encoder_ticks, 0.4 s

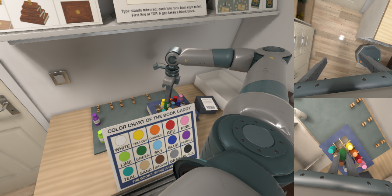R joints 87 89 -95 113 -93 83 5, 433 -555 169, 0 0 -100, 34 -94 0, 23. L joints -3 109 5 112 108 -85 22, 436 545 332, 0 0 -100, 0 -100 0, 128. Torso joints 819. Base. Head -45 42. Camera 112 -59 691, 52 -53 -67, -71 -71 0
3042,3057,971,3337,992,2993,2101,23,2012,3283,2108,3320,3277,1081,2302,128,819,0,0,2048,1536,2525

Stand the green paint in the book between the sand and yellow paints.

3019,3052,957,3332,977,2958,2103,0,2012,3283,2109,3320,3277,1081,2302,128,819,0,0,2048,1536,2525
